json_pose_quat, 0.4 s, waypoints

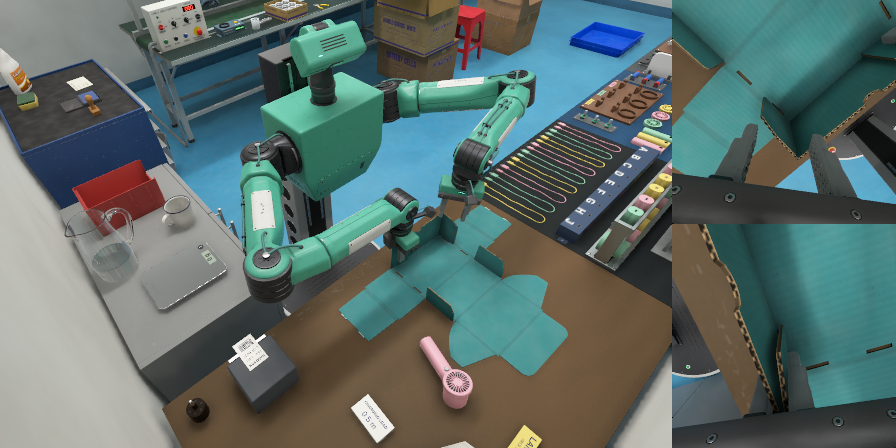R 451 -72 40, 1 6 -100, 99 -15 0, 7. L 495 93 128, -7 -3 -100, -82 -57 7, 51. Base. Camera 912 -649 931, -55 42 -72, 65 76 -5
{"right": {"position": [0.451, -0.072, 0.040], "rotation": [0.021, -0.759, -0.650, -0.025], "gripper": 0.007}, "left": {"position": [0.495, 0.093, 0.128], "rotation": [0.030, 0.886, -0.462, -0.024], "gripper": 0.051}, "base": [0.000, 0.000, 0.000]}

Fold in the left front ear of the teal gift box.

{"right": {"position": [0.452, -0.071, 0.036], "rotation": [0.022, -0.761, -0.648, -0.024], "gripper": 0.000}, "left": {"position": [0.570, 0.109, 0.120], "rotation": [0.025, 0.970, -0.203, -0.129], "gripper": 0.048}}
